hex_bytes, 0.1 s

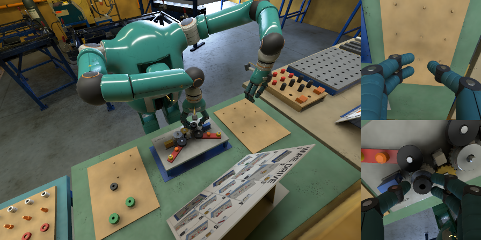R 21 544 468, 0 100 0, -100 0 -4, 30, tips 0 -24 146, 12 23 146, -12 23 146. L 296 499 573, 1 100 0, 86 -1 50, 19, tips 0 19 145, 12 -18 147, -12 -18 147. Base. Camera 650, -5 74 67, 100 7 0

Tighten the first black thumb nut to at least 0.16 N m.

7FF7FF804800800800C32800800800800800800800800800800800800800800800D8E800800800800800800800800800800800800
